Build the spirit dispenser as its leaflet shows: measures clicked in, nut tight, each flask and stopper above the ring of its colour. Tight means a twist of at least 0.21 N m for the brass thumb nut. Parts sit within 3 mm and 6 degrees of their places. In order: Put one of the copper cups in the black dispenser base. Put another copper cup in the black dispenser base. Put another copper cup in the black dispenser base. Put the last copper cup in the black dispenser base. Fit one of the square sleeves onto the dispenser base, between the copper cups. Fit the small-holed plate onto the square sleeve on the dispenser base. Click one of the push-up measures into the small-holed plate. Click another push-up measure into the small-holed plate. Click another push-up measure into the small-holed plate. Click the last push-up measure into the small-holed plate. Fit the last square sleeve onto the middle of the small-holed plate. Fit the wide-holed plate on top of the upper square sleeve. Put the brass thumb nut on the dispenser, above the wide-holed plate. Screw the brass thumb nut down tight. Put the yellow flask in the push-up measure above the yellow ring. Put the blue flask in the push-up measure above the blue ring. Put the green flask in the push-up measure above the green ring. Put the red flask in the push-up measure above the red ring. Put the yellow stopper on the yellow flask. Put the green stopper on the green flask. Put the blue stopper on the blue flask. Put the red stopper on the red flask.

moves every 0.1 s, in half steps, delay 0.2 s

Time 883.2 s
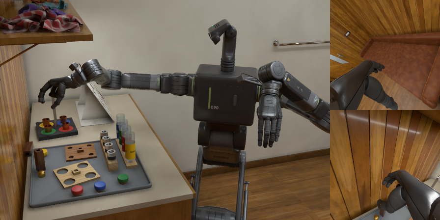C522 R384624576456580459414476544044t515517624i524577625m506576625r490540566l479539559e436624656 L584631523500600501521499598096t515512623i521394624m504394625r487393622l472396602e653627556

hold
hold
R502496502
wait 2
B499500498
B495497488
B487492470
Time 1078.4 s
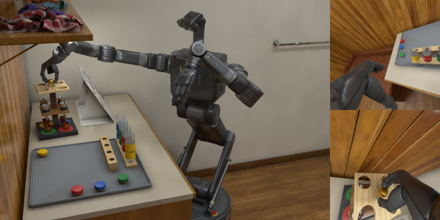C522 R351637688500600500400500510035t515522624i524571626m507572626r490540561l479539554e416614748 L518631609500600501550499587096t515512623i521394624m504394625r487393622l472396602e595627620

R502498501498402499500r500500502l500500502
R502498501500402500500r500500502
R502498501498402499500r500500502l500500502
R502496501497404501500r500500502
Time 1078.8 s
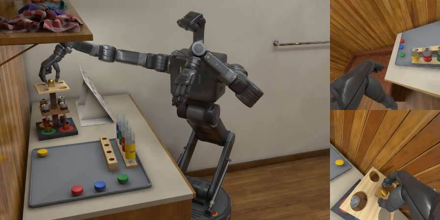C522 R352637689500600500416500445035t515522624i523571626m507572626r490540563l479539557e415617760 L518631609500600500550500587096t515512623i521394624m504394625r487393622l472396602e595627619

R502496501497424501500l500500501
R504496502499446502500
R504496500500472500500
hold
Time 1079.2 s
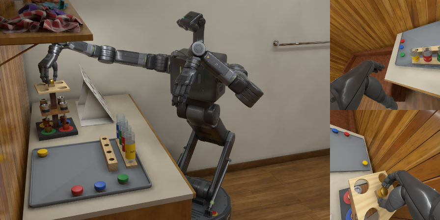C522 R351637689500600500461500408035t515522624i523571626m507572626r490540565l478539559e415618756 L518631609500600500550500587096t515512623i521394624m504394625r487393622l472396602e595627619

R504498502500498500500
hold
hold
R503496499500502500500t500505500i500494500m500494500
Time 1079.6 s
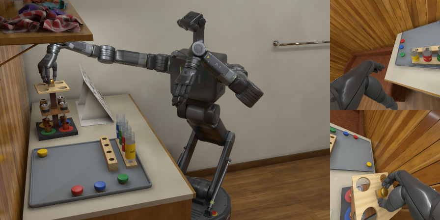C522 R352637689500600500469500405035t515522624i523571626m507572626r490540566l478539559e415617753 L518631609500600501550499587096t515512623i521394624m504394625r487393622l472396602e595627619

hold
R503496499500502500500t500505500i500494500m500494500
R503496499500504500500t500501500i500494500m500494500
Rt500503499i500497499m500498499
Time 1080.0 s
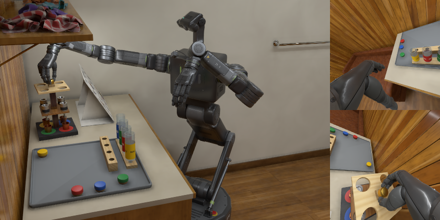C522 R351637688500600500469500405026t515525624i524566626m507567626r490540566l478539559e415617753 L518631609500600500550499587096t515512623i521394624m504394625r487393622l472396602e595627619

Rt501512497i499495498m499495497r500500498l501501499
R504498502501502503500t502521494i499492497m499492496r500500497l501501497
R504496502501506503500t502523493i499490497m499491496
R504496502500518500500r500500497l501500498
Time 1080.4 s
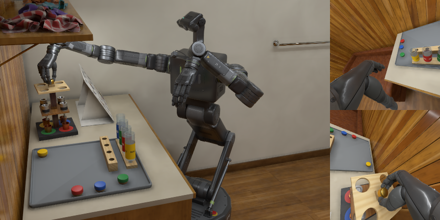C522 R351637688500600500467500406024t515526624i524564625m506565625r490540565l479539558e415617753 L518631609500600501550499587096t515512623i521394624m504394625r487393622l472396602e595627619

R502496501498534499500t502521494i498490497m500490497r500500497l500500498e499500527
R502496501500560500500l500500498
R502496501500584500500r500500497l500500498
R502498501500596500500
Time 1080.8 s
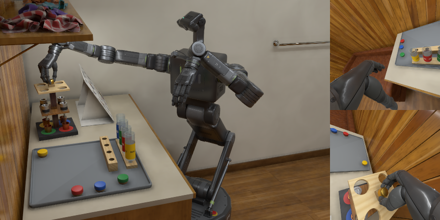C522 R351637688500600500452500412022t515527624i524564625m506564625r490540561l479540555e415617756 L518631609500600501550499587096t515512623i521394624m504394625r487393622l472396602e595627620

R502498501500598500500r500501497l500501498
R502496501500598500500
R502496501500598500500e503482452
R504496502500598500500r499501499l500501499
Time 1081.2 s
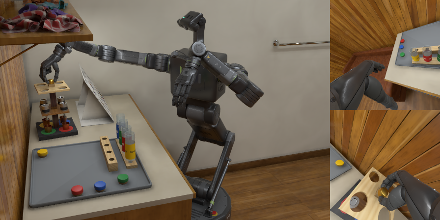C522 R351637688500600500406500467022t515527624i524564625m506564625r490541557l479541553e415617758 L518631609500600501550499587096t515512623i521394624m504394625r487393622l472396602e595627620

R504496502502598501500
R504498502502598501500e517474400
R504496502500594500500m500491496r500501499l500500499
R504496502500576500500
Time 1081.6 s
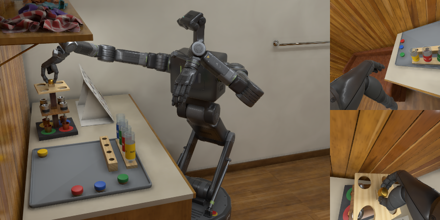C522 R351637688500600500403500525022t515527624i524564625m506564625r490542557l478542552e416614748 L518631609500600500550500587096t515512623i521394624m504394625r487393622l472396602e595627620

R504496502500554500500
R505496503502528501500
hold
hold
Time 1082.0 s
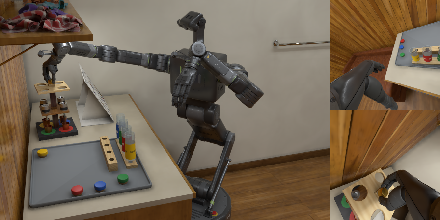C522 R351637688500600500426500567022t515527624i524564625m506564625r490542556l478542551e421610730 L518631609500600501550499587096t515512623i521394624m504394625r487393622l472396602e595627620

Rt501516496i499492498m500493497r500501500
R504496500500498500500t500505499i500497499m500498499r500501500
R504496500500496500500t500499500i500501500m500501500r500499500
R504496500500492500500t500499500m500501500r500499500
R504496500498478499500t500498500i499502500m500502500
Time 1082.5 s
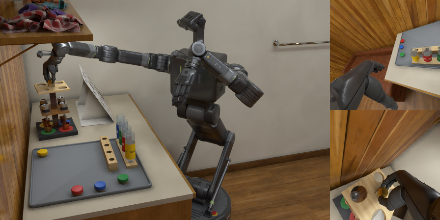C522 R351637689500600500427500568023t516527624i524564625m506565625r490543556l478541551e422610728 L518631609500600500550500587096t515512623i521394624m504394625r487393622l472396602e595627620

R504496500498458499500t500498500i500502500m500502500
R504498502500428500500t500496500i500505500m500505500r500500501l500499501
R504498502500402500500t500498500i500504500m500505500r500498503e475518614
R504498502498388499500m500503500r500499506l500499504
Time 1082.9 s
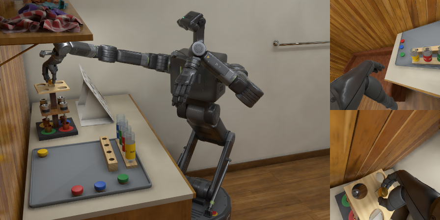C522 R351637688500600500417500556028t516525624i524567626m506568626r490542556l478541551e420611734 L518631609500600501550499587096t515512623i521394624m504394625r487393622l472396602e595627620

R505496503498382499500t499500500r500499504l501499503
R504496502498382499500r500500503l501499506
R502498501497382501500r500500502
R502498501497388501500r500500502
